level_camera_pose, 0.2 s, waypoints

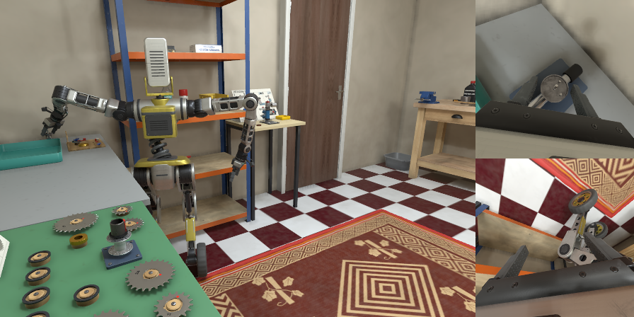R -34 642 1807, -33 94 10, -28 0 -96, 110. L -1216 354 1888, -64 74 20, 30 0 95, 66. Base. Camera 1244, 0 28 96, 100 2 0
R491661702467594510472500404110 L196589722436574520530500595066 B500500500

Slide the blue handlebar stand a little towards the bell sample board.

L196589722436574521532500595026
